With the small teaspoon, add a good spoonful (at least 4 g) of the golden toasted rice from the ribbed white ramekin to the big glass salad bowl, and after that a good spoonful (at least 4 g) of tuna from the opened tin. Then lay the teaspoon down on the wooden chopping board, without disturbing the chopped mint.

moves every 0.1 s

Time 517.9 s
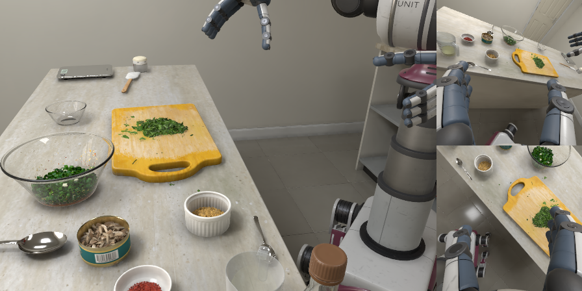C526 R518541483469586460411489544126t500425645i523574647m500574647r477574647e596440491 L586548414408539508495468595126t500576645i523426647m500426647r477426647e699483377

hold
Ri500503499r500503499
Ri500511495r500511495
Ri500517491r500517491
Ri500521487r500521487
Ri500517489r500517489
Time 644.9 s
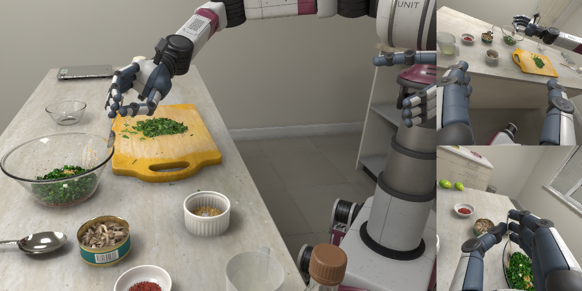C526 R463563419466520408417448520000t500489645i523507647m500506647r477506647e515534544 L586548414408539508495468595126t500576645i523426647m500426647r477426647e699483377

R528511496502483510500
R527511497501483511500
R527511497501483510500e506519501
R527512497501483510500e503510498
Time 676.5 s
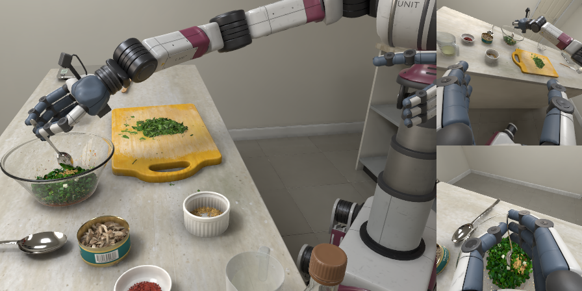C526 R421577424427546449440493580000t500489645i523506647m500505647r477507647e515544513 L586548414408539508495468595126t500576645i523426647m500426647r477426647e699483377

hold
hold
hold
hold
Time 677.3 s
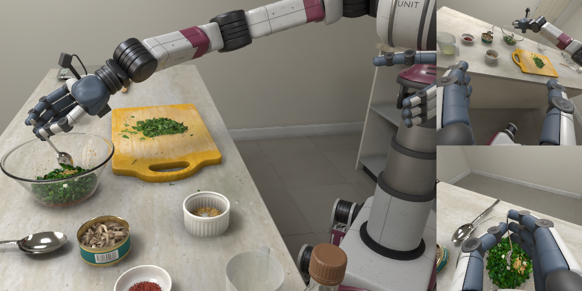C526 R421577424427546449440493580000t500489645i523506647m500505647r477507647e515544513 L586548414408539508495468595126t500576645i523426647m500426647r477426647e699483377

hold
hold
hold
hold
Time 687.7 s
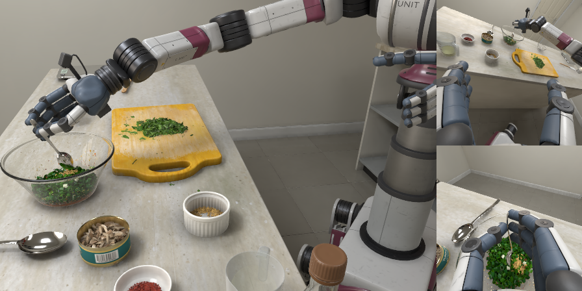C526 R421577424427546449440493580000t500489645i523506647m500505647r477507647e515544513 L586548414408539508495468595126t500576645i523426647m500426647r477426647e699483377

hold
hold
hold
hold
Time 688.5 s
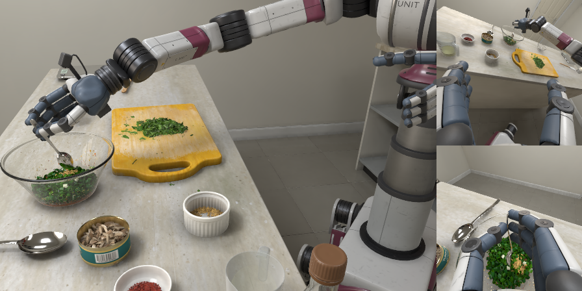C526 R421577424427546449440493580000t500489645i523506647m500505647r477507647e515544513 L586548414408539508495468595126t500576645i523426647m500426647r477426647e699483377

hold
hold
hold
hold
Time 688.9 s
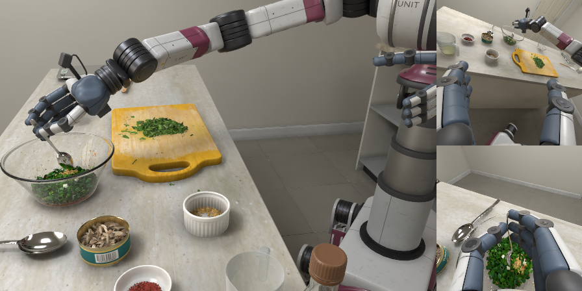C526 R421577424427546449440493580000t500489645i523506647m500505647r477507647e515544513 L586548414408539508495468595126t500576645i523426647m500426647r477426647e699483377

hold
hold
hold
hold
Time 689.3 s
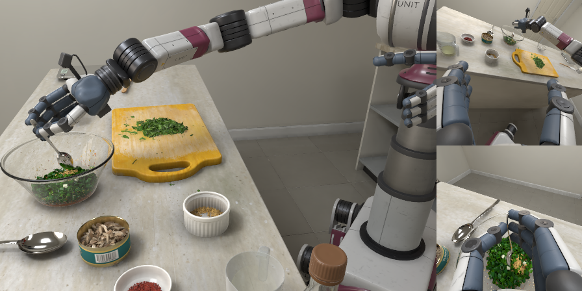C526 R421577424427546449440493580000t500489645i523506647m500505647r477507647e515544513 L586548414408539508495468595126t500576645i523426647m500426647r477426647e699483377

hold
hold
hold
R508492496502499501500
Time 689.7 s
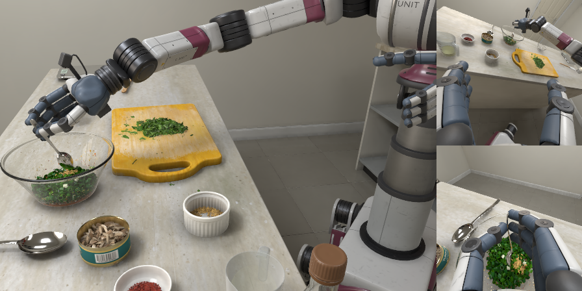C526 R421577424427546449440493580000t500489645i523506647m500505647r477507647e515544513 L586548414408539508495468595126t500576645i523426647m500426647r477426647e699483377

R516484492504499502500
R525475488507498504500
R531470485509497505500
R537472482511497506500e498493500
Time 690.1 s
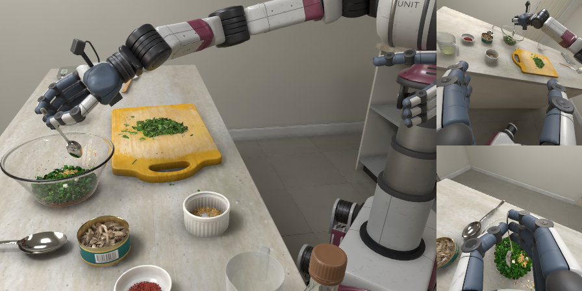C526 R428569420426547451439485577000t500489645i523506647m500505647r477507647e514541516 L586548414408539508495468595126t500576645i523426647m500426647r477426647e699483377

R541479479512496506500e500497494
R545492477514495506500e501500489
R547503475514495507500e502502485
R547512475514496508500e504506482
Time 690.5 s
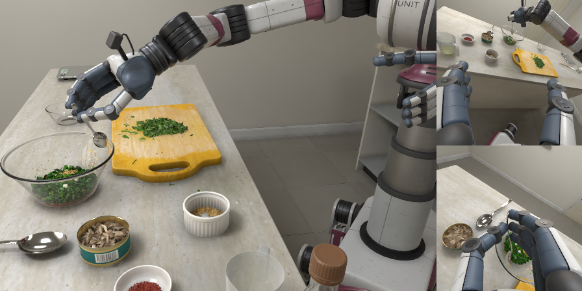C526 R446562412425549455436465569000t500489645i523506647m500505647r477507647e515541513 L586548415408539508495468595126t500576645i523426647m500426647r477426647e699483377

R547515476514496507500e505506479
R547517477514496507500e507508477
R547517477514496507500e509510475
R546518476514496507500
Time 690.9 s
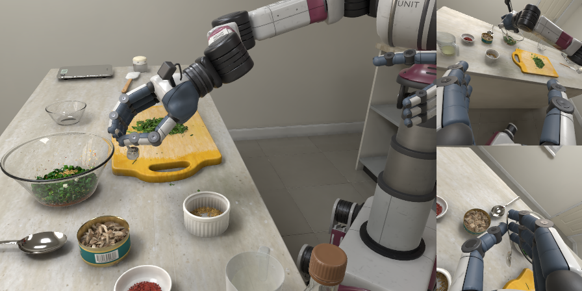C526 R469569401422548461438443554000t500489645i523506647m500505647r477507647e517544503 L586548415408539508495468595126t500576645i523426647m500426647r477426647e699483377

R546518476513495507500
R544515478513495507500
R542513479513496506500
R540511480512497506500e516506470
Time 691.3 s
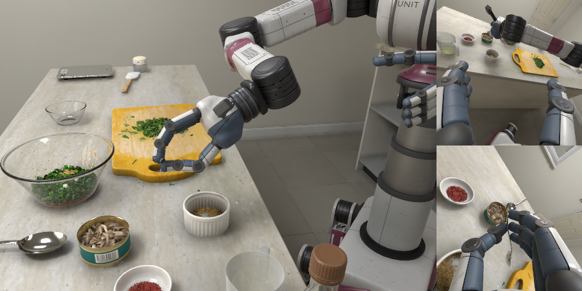C526 R487576391419547465442428538000t500489645i523506647m500505647r477507647e522546490 L586548415408539508495468595126t500576645i523426647m500426647r477426647e699483377

R538510481511497506500e517507472
R537510482510497505500e517505473
R534509483510497505500e517503474
R527515486508497504500e516506479
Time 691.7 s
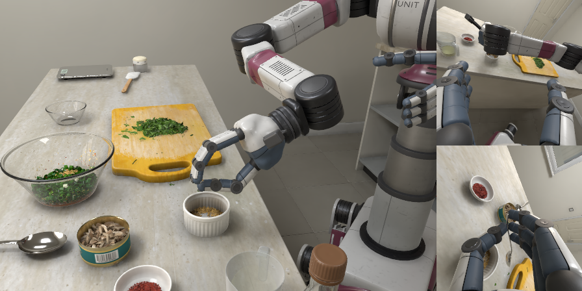C526 R501580385417546468446420525000t500489645i523506647m500505647r477507647e530548479 L586548414408539508495468595126t500576645i523426647m500426647r477426647e699483377

R519520491506498503500
R510520496
R503516499
R500509500
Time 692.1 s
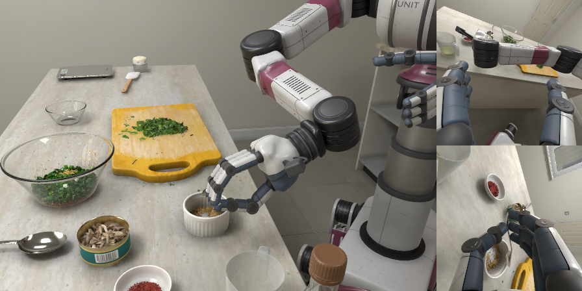C526 R508587381416545469449416518000t500489645i523506647m500505647r477507647e534551475 L586548414408539508495468595126t500576645i523426647m500426647r477426647e699483377

hold
hold
R500500500
hold
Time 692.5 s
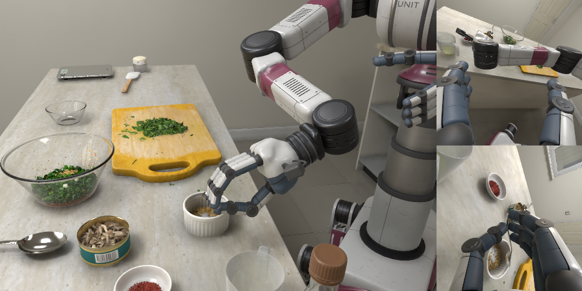C526 R508589381416545469449416518000t500489645i523506647m500505647r477507647e534552475 L586548414408539508495468595126t500576645i523426647m500426647r477426647e699483377

hold
hold
hold
hold
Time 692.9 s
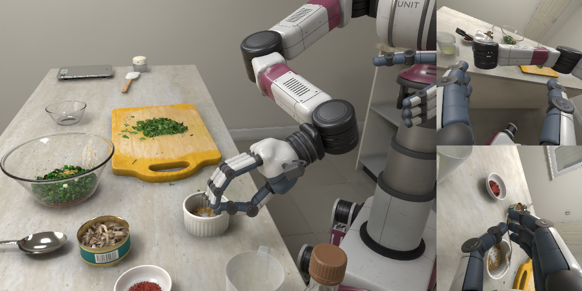C526 R508589381416545469449416518000t500489645i523506647m500505647r477507647e534551475 L586548414408539508495468595126t500576645i523426647m500426647r477426647e699483377

hold
hold
hold
hold
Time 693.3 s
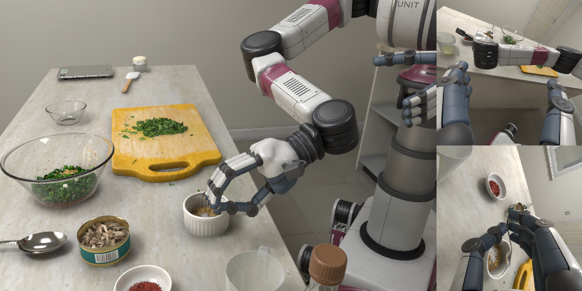C526 R508589381416545469449416518000t500489645i523506647m500505647r477507647e534551475 L586548414408539508495468595126t500576645i523426647m500426647r477426647e699483377

hold
hold
hold
hold
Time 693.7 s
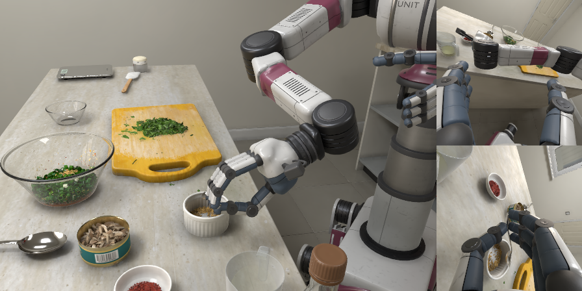C526 R508589381416545469449416518000t500489645i523506647m500505647r477507647e534551475 L586548414408539508495468595126t500576645i523426647m500426647r477426647e699483377

hold
hold
hold
hold
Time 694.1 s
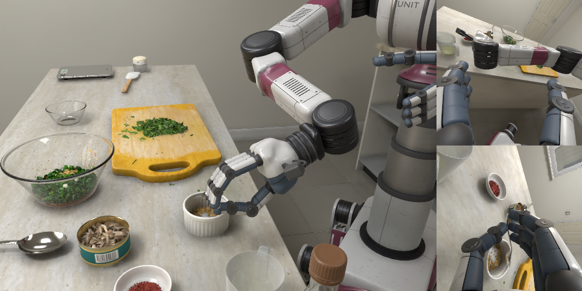C526 R508589381416545469449416518000t500489645i523506647m500505647r477507647e534551475 L586548414408539508495468595126t500576645i523426647m500426647r477426647e699483377

hold
hold
hold
hold
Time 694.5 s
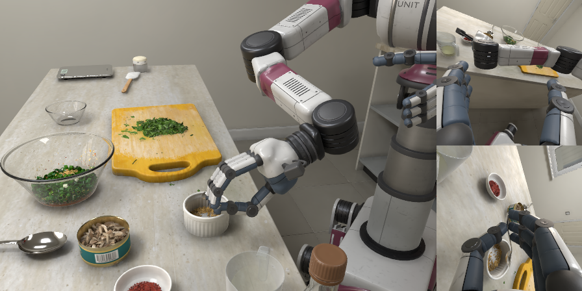C526 R508589381416545469449416518000t500489645i523506647m500505647r477507647e534551475 L586548414408539508495468595126t500576645i523426647m500426647r477426647e699483377

hold
hold
hold
hold
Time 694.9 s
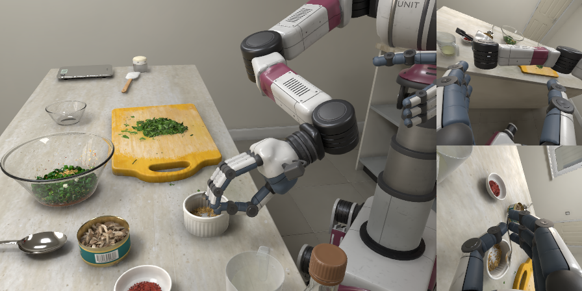C526 R508589381416545469449416518000t500489645i523506647m500505647r477507647e534551475 L586548414408539508495468595126t500576645i523426647m500426647r477426647e699483377

R500501501499498496500
R500502503498496492500
R500503505497494488500
R500503505496493485500
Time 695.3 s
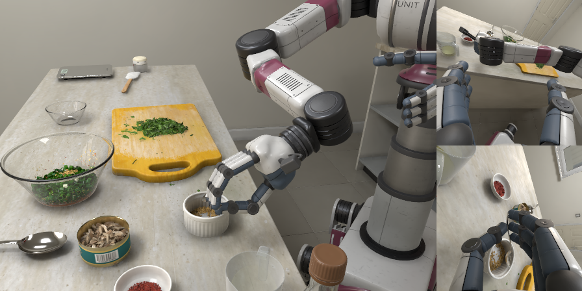C526 R508590382423552464439422517000t500489645i523506647m500505647r477507647e531551479 L586548414408539508495468595126t500576645i523426647m500426647r477426647e699483377

R500504505495492484500e485501527
R501504505495491484500e486502527
R502505506495491485500e488502527
R504506506495491486500
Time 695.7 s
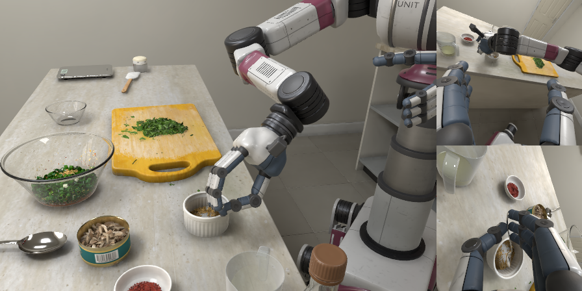C526 R509591384439564453423437514000t500489645i523506647m500505647r477507647e525552490 L586548414408539508495468595126t500576645i523426647m500426647r477426647e699483377

R507507506494491487500
R508508506494492489500
R500507503499495493500
R490506500505498498500
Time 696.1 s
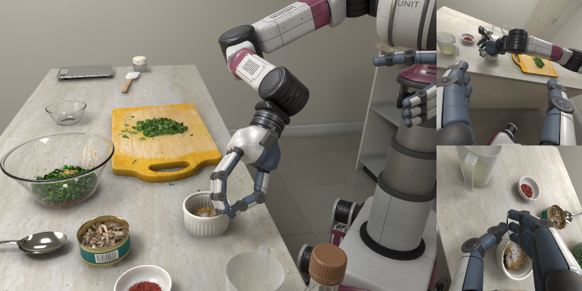C526 R512595386457569442412453508000t500489645i523506647m500505647r477507647e522552498 L586548415408539508495468595126t500576645i523426647m500426647r477426647e699483377

R478505499508500501500
R471505500507500501500
R479503501505500501500
R492501501
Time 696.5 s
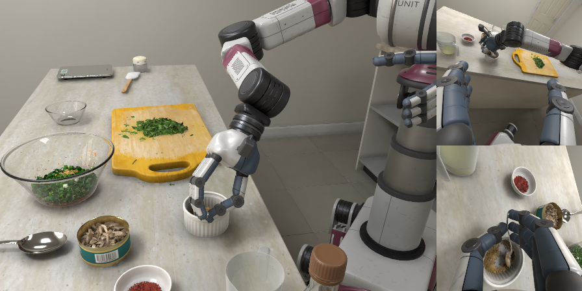C526 R502597386457574449413451503000t500489645i523506647m500505647r477507647e521549495 L586548415408539508495468595126t500576645i523426647m500426647r477426647e699483377

R500502500500504506500e504507496
R501503499499507511500
R502503499499509514500
R503502499498510516500
